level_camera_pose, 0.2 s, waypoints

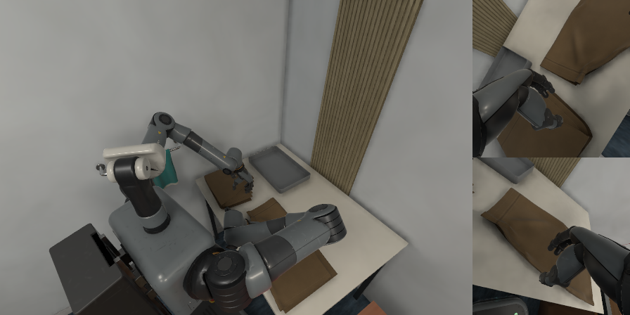R 11 928 531, -8 100 -4, 95 9 31, 52, tips 17 12 124, 27 81 125, 6 82 125, -16 81 121. L -45 901 804, -39 92 -4, -91 -40 -10, 52, tips 16 -13 123, 27 -81 124, 6 -81 124, -16 -81 121. Base. Camera 1034, -5 64 76, 100 8 0
R503732383492600496595509531052t500500500i500500500m500500500r500500500 L489725451461592496409460490052t500500500i500500500m500500500r500500500 B500500500

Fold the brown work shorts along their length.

R503731389492600496595509531053t500499500 L496725453454589502412454507052r499499500
